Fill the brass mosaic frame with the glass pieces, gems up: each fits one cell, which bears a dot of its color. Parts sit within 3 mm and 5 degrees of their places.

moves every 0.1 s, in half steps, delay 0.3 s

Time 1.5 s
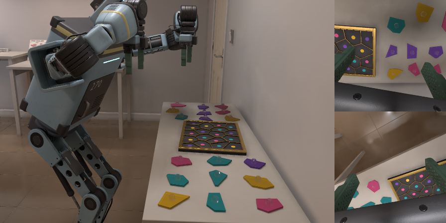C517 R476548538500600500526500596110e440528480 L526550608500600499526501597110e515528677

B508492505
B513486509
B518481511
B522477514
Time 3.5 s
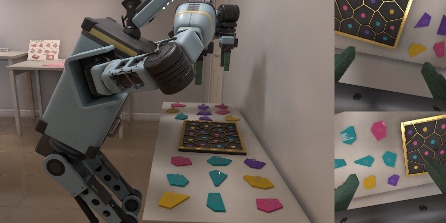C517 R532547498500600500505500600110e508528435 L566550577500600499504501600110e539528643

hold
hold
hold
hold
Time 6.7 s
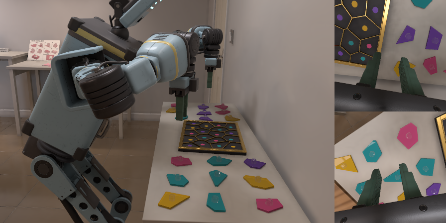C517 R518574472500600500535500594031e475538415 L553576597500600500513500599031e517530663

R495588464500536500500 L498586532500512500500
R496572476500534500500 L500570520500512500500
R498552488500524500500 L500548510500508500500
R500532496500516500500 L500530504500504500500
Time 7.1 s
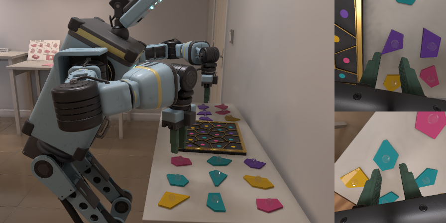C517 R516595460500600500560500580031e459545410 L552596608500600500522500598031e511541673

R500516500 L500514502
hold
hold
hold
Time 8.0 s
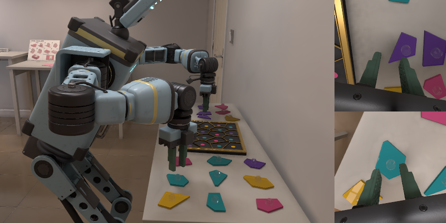C517 R515606458500600500572500570031e456547410 L552606610500600500527500596031e510547674

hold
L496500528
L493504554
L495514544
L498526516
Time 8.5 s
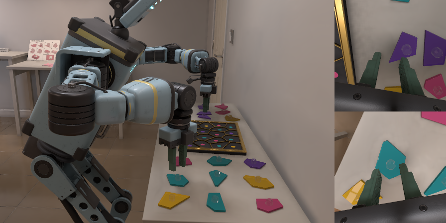C517 R515606458500600500572500570031e456547410 L552606609500600500527500596031e510547674

L500532500
L500530498
L500522500
L500514502
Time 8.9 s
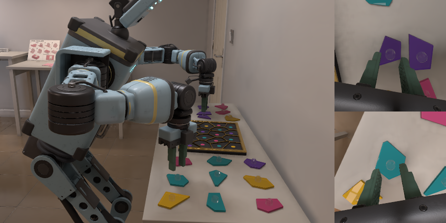C517 R515605458500600500572500570031e456547410 L551608617500600500527500596031e505548679

L500508500
hold
hold
hold
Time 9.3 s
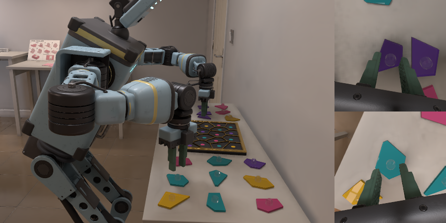C517 R515606458500600500572500570031e456547410 L551614617500600500527500596031e505551679

hold
hold
L500498502
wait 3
L500502500500500500469
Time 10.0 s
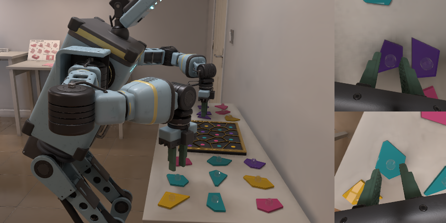C517 R515606458500600500572500570031e456547410 L551614617500600500527500596031e505551679

hold
hold
hold
L498492498
L498480496
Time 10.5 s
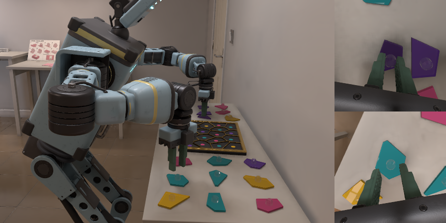C517 R515606458500600500572500570031e456547410 L551614617500600500527500596017e505551679

L496460484
L493446466500498500500
L485442436500494500500
L479452410500492500500e545476451
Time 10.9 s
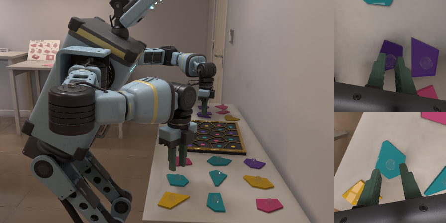C517 R515606458500600500572500570031e456547410 L551612617500600500527500596016e505550679

L474470392500492500500e553480437
L472488388500490500500
L472500386500490502500
L472500386500490500500
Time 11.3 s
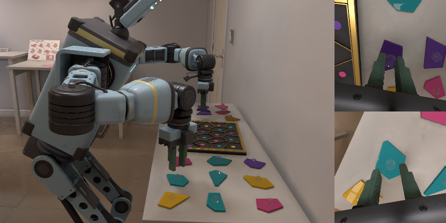C517 R515606458500600500572500570031e456547410 L548601604500600500524500597016e512546672

L472500386500490500500
L472500386498492500500e538496401
L472500384498492500500e532494396
L472500386500490498500
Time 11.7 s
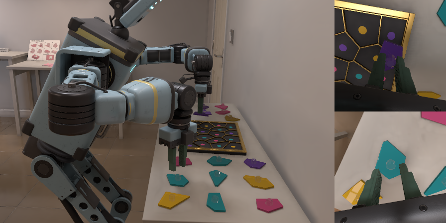C517 R515606458500600500572500570031e456547410 L542600580500600501517499599016e523545654

L472500386500490500500
L472498386498490500500
L472500386498492500500
L474504390498492498500
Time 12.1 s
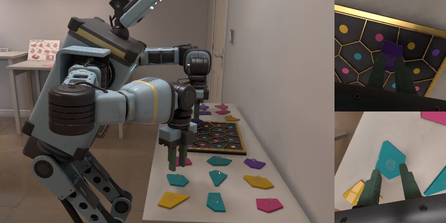C517 R515606458500600500572501570031e456547410 L535600555500600501510499600016e530544632

L477514408500490498500
L483524432500492498500
L491528460498494500500
L496524482498496500500
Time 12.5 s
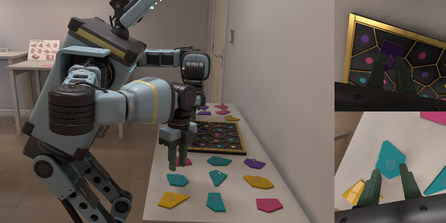C517 R515606458500600500572500570031e456547410 L530600533499600500504500600016e531545608

L500514494
hold
L500500500
hold
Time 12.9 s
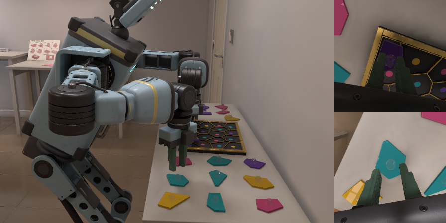C517 R515606458500600500572500570031e456547410 L527605520500600500498500600016e529548598

R502502500 L500502502
R504514498502502500500 L504512502500498498500
R506526496 L506522502
R504532496 L504522502
R500530500 L502516500
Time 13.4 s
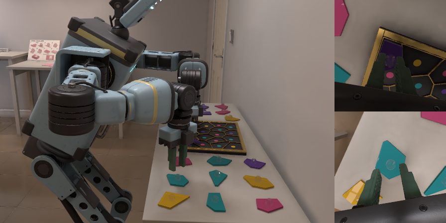C517 R515606458500600500572500570031e456547410 L527606520500600500498500600016e529548597

R500522500 L500512500
R500514500 L500510500
hold
R500502500
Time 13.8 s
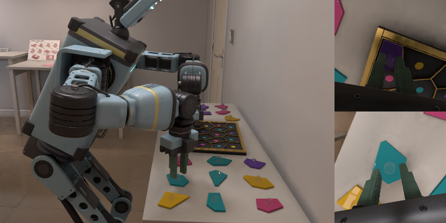C517 R516612458500600500572500569031e457548410 L528610520501600500497500600016e529550598

hold
hold
R500500500500500500469 L500502500500500500514
R500502500
L500500500
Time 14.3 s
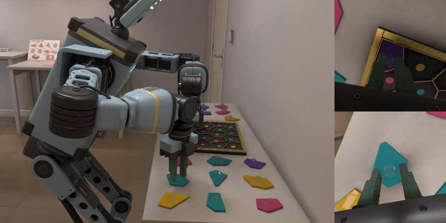C517 R516614458500600500572500569031e457548410 L528611520500600500497500600016e529551598

R500500500 L500496500
R500492502 L500490502
R502480504 L500480506
R508458516500496500500 L498462522
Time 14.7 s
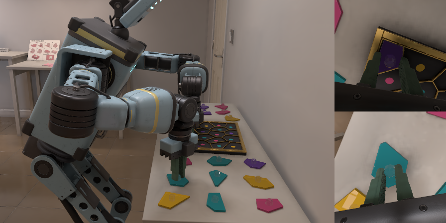C517 R516614458500600500572500569017e457548410 L528611520500600500497500600030e529551598

R514444532500490500500 L493450542
R527442560498482500500 L491456576
R539452589498476500500 L486472606
R546472605500472500500e621496540 L486486620e504486616
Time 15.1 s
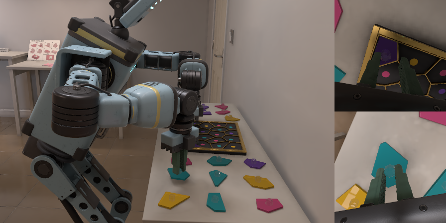C517 R517608460500600501571500570016e458548410 L527605523501600500497500600030e529548600

R548490611500470500500e621496554 L484496624500502502500e498490624
R546498611500470500500e619498564 L484500624
R546500611500472500500e611502572 L484502624
R548500611500472498500e603502582 L484500626500502500500
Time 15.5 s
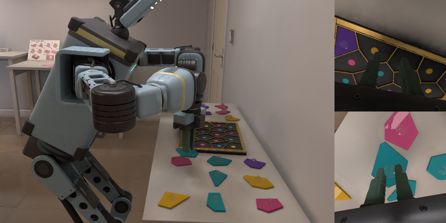C517 R526599479500600500557500582016e478547415 L525600546501600499497501600030e531544620

R550502611500470498500e595502589 L482502626
R550500611500470500500e585500593 L484500624502502502500
R548498611502470500500e574500599 L484502622502502502500
R548500611502470498500e564500601 L484502622
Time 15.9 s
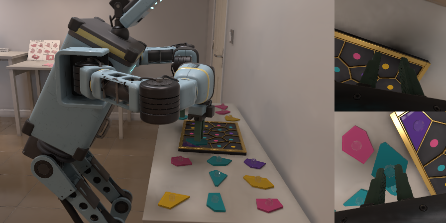C517 R536599503500600500538500593016e502547431 L521600572501600499499501600030e527544647

R548500611500472498500 L484502624
R548500611500472498500 L484500624
R550498613500470498500 L484500622500502502500
R550500613502470498500 L484500622
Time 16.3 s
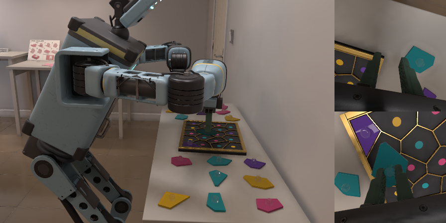C517 R547600527500600500516500599016e519547452 L518600599501600499500501600030e511544673

R548502609502470498500 L484504620
R541514591500472498500 L486514600502502500500
R531524566500474498500 L491524574
R519530536500482498500 L495528544
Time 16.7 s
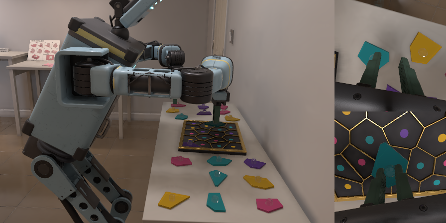C517 R558599551500600500495500600016e528547477 L515600625500600499501501600030e485546693

R512526514502488500500 L500526520
R504516504 L500516506
R502506500500498500500
hold
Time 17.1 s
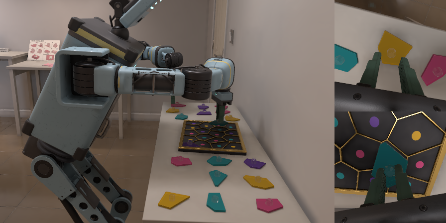C517 R563604564500600499478501598016e529549495 L513605639500600500502500600030e466547700

hold
R502508500500502500500 L504512500
R502518500500504500500 L508524500
R502522500 L508530500
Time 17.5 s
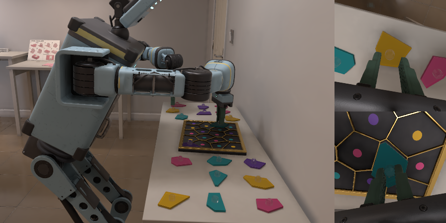C517 R563606564500600500476500597016e529550495 L513606639500600500502500600030e465547700

R500516500 L504528500
R500512500 L500522500
R500510500 L500514500
R500506500
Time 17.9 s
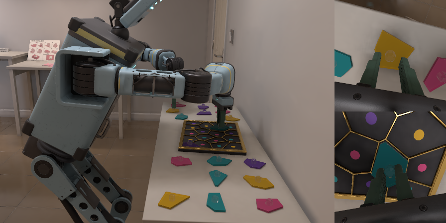C517 R564609564500600500478500598016e529552496 L515611639500600500502500600030e466548700

hold
hold
R500500500500500500514 L498502500500502500469
hold
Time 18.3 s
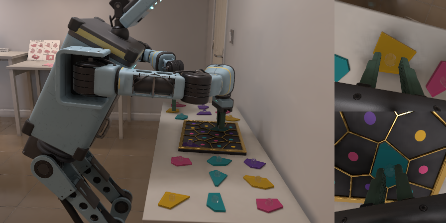C517 R564611564500600500478500598016e529553496 L514614639500600500502500600030e467549700

R500498500 L500502500500500500500
L500498500
R500490498 L500492498
R500480494 L502480496
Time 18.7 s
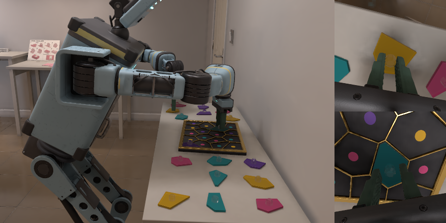C517 R564611564500600500478500598030e529553496 L514614639500600500502500600017e467549700

R504464480500504500500 L504460484
R509452460500508500500 L508444468500498500500e536482491
R517456426500512500500 L517444438500494500500
R524470398500516500500 L525452412500492500500
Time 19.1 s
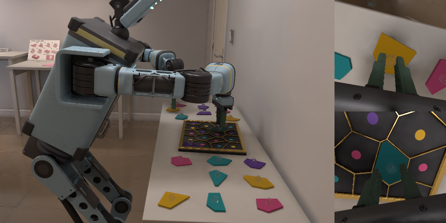C517 R564608563500600500478500598030e529552495 L514611639500600500502500600016e467549700

R528486384500520502500 L532472394500492500500
R528494382500520502500 L534488389500492500500
R526500382500520500500 L530498388500492500500e617494420
R526500382500520500500 L530500388500492500500e605492414
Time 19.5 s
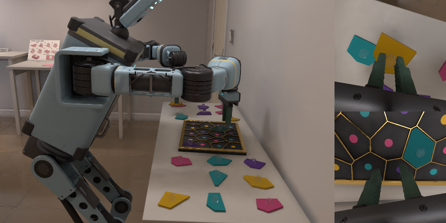C517 R568600546500600500488500599030e528547483 L519600624501600500498500600016e481545695

R526500382500520500500 L532500388500492500500e595496405
R528500382500522500500 L532500388498492500500e582498403
R528502382498522500500 L532502388498492500500e572500397
R528500386498520500500 L532502390500492498500
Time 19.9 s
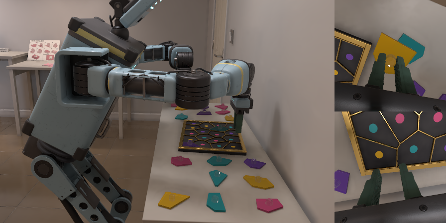C517 R573599521500600500503500600030e524547464 L525600600500600500492500600016e506544678

R521514404500520500500 L523516410500492498500
R517524428500518500500 L519526434498492498500
R509528460500514500500 L511530462498494500500
R504526484500508500500 L506524484
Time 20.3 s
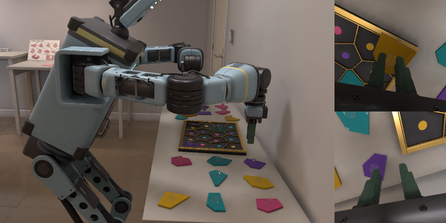C517 R579600496500600500519500598030e518547451 L532600576500600501486499599016e523544656

L500514498
R500504498 L500504500
hold
hold
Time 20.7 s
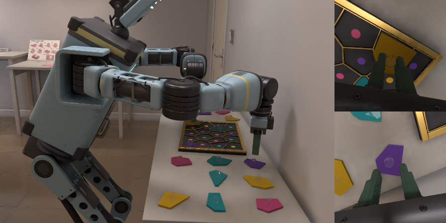C517 R580605488499600500527500596030e515550447 L534606569500600500482500598016e527547646

R498516502498502500500 L502510500
R498532502 L504518500500498500500
R498536502 L504520500
R500530500 L502516500
R500522500 L500514500
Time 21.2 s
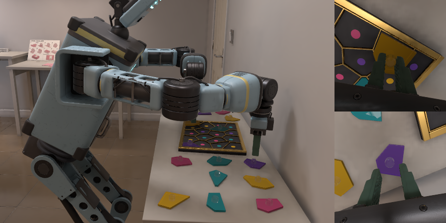C517 R580606488500600500528500596030e515550447 L534607569500600500482500598016e527548646

R500514500 L500510500
R500506500
hold
hold
